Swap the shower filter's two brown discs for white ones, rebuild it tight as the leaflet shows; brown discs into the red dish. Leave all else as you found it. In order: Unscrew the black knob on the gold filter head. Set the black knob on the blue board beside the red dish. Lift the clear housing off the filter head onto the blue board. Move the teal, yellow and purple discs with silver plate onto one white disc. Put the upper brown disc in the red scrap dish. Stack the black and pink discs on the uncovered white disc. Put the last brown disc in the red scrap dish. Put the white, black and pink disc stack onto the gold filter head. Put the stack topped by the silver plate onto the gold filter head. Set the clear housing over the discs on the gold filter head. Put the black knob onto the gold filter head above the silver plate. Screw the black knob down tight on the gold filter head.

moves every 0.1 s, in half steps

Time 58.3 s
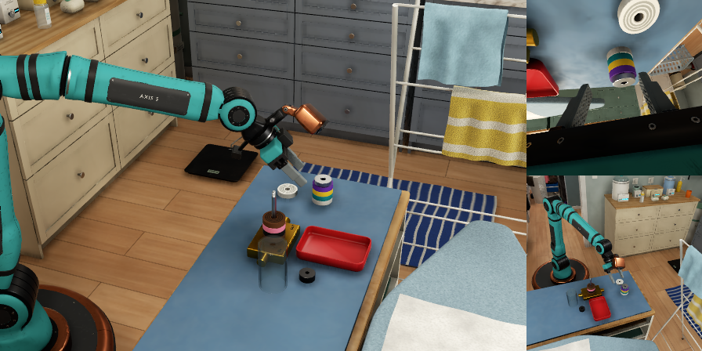C532 R517709591564577502497500600066

R410448436500500500500
R412452428
R418460420
R425464411
R438476400
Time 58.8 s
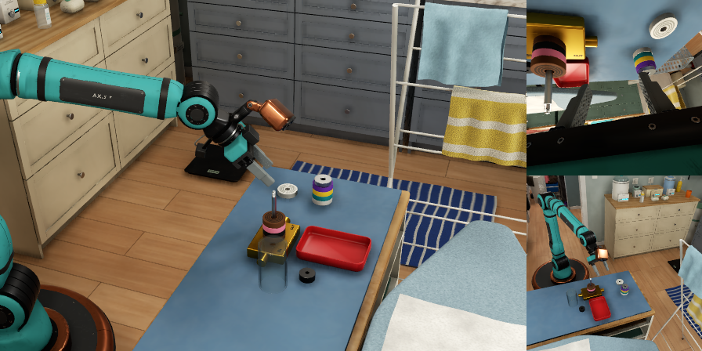C532 R499699574564576502496500600066

R452486394
R473500393
R489510404
R502518432
R508520463
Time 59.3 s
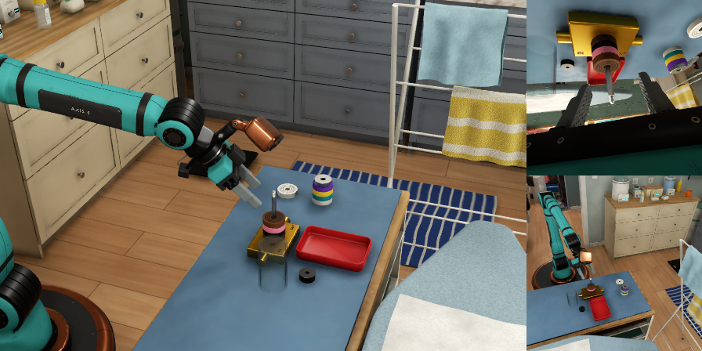C532 R493699552564577503496500600066

R508512486
hold
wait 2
R498498501
hold
R497498503
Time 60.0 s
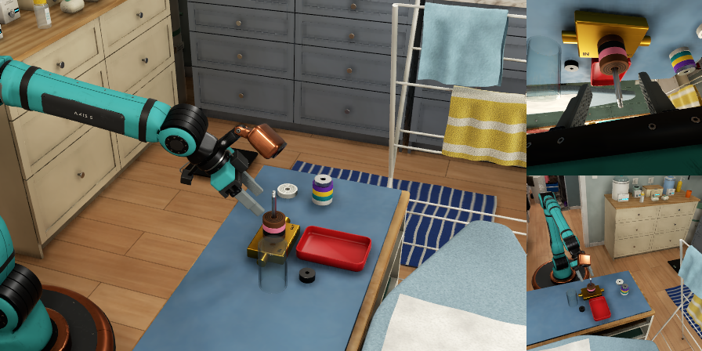C532 R494701550564577502497500600066

hold
hold
hold
R508508502
R518520501
R533540501
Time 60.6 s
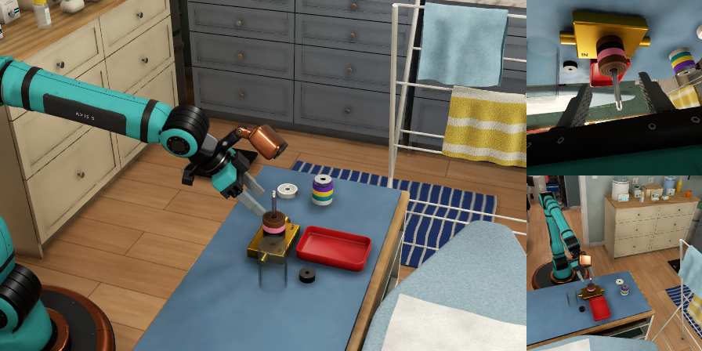C532 R496702551564577502497500600066

R539548500
R535544501
R527532501
R512514501
R504504501
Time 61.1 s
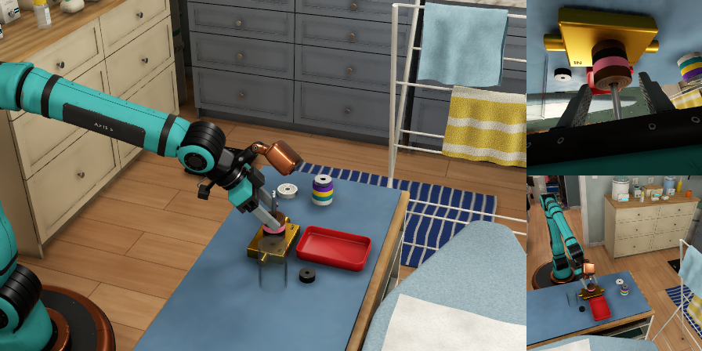C532 R503711551564577502497500600066

hold
R498498499500500500460
R498498499500500500460
R498498499500500500460
R498498501500500500460
